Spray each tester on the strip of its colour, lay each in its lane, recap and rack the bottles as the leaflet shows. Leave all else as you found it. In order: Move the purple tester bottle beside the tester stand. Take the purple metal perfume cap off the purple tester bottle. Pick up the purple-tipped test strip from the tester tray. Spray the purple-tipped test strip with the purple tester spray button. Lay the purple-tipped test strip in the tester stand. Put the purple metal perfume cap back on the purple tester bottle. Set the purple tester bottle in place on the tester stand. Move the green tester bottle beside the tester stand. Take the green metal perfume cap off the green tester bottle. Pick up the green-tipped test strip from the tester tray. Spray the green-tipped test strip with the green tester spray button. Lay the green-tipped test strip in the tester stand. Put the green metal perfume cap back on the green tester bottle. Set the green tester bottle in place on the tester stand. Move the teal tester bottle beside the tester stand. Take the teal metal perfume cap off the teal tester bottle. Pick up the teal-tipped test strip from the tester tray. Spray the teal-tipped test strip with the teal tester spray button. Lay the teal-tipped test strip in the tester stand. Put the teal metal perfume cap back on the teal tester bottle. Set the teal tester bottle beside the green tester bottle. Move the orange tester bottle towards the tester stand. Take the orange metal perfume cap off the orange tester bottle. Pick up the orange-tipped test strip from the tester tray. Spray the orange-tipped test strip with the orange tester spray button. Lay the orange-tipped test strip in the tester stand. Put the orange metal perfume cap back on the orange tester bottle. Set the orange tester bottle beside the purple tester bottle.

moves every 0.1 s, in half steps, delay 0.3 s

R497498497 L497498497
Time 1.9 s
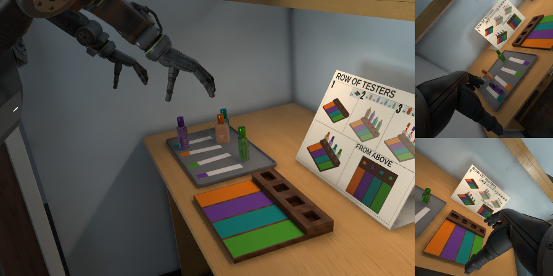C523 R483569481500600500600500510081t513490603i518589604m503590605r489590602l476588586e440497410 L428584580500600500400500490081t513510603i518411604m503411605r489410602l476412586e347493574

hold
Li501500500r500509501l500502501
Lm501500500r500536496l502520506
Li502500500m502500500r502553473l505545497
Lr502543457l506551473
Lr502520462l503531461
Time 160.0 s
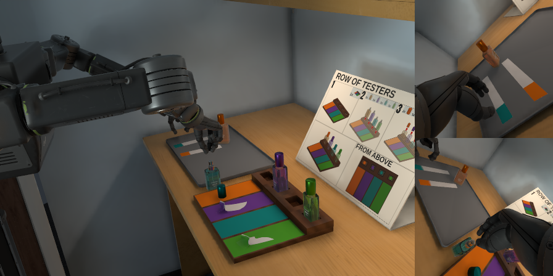C523 R489619512500600500572500569004t513531604i520548605m505547605r492534555l482533550e476547425 L461636597500600500407500463029t513481604i520440606m505440605r492466556l482467550e376553587

hold
hold
hold
L497504500
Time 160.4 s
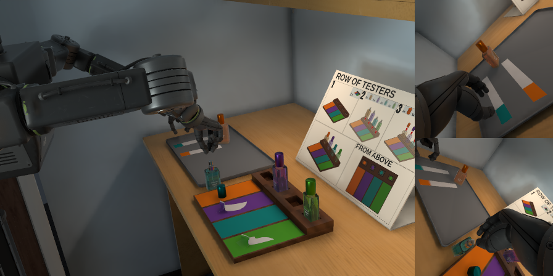C523 R489619512500600500572500569004t513531604i520548605m505547605r492534555l482533550e477547424 L461636597500600500407500463029t513481604i520440606m505440605r492466556l482467550e376553587

L496512498
L496526498
L497538497
L500546497
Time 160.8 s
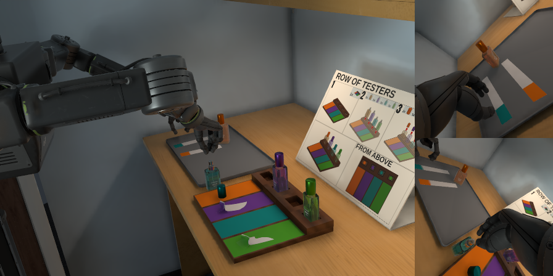C523 R489619512500600500572500569004t513531604i520548605m505547605r492534555l482533550e477547424 L461637597500600500407500463029t513481604i520440606m505440605r492466556l482467550e376553587

L500546497
L499538496
L497526497
L497514497
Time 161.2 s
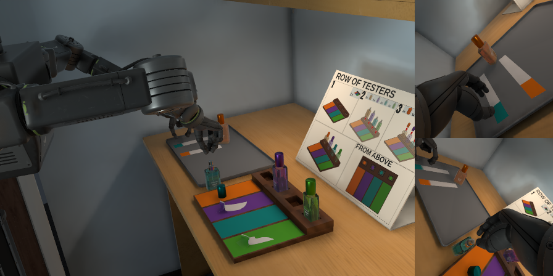C523 R489619512500600500572500569004t513531604i520548605m505547605r492534555l482533550e477547424 L461644597500600500407500463029t513481604i520440606m505440605r492466556l482467550e380555587

hold
hold
R499498499 Lt500498500i500503500m501503500
Lt500496500i500505500m500505500
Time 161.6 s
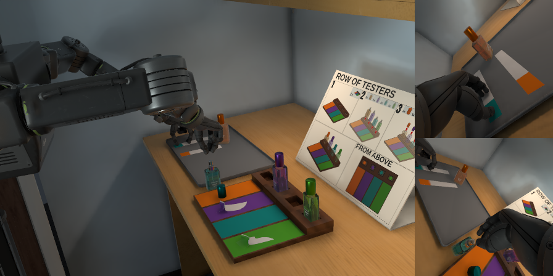C523 R489619511500600500572500569004t513531604i520548605m505547605r492534555l482533550e477547424 L461648597500600500407500463029t513481604i520440605m505440605r492466556l482467550e382556587

L497504500i500505500m500505500
L496504498t500496500i500506500m500505500
Lt500497500i500505500m500505500
Lt500496500i500506500m500505500
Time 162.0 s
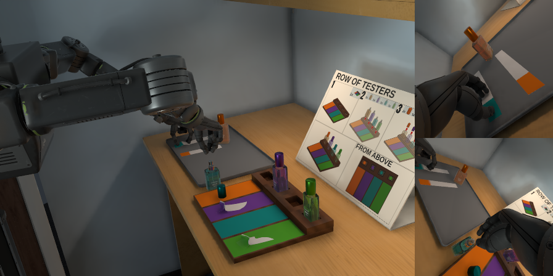C523 R489619511500600500572500569004t513531604i520548605m505547605r492534555l482533550e477547424 L462648597500600500407500463024t513479604i520442605m505443605r492466556l482467550e382556587

Li500506500m500505500
Lt500496500i500505500m500505500
Lt500496500i500506500m500505500
Lt500496500i500505500m500505500
